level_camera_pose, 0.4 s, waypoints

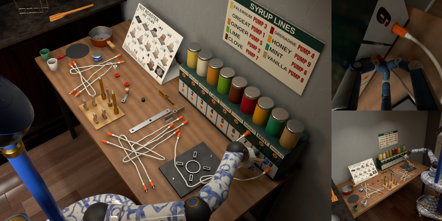R 382 1270 789, 45 83 32, -67 56 -50, 0, tips 0 -6 130, 9 2 135, -8 3 135. Base. Camera 1324, 0 76 65, 100 0 0
R595818447545583532433556450000t500500500i500500500m500500500 B500500500

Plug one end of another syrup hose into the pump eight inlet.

R595818447545583533433556450009t500510493i475489478m523488478
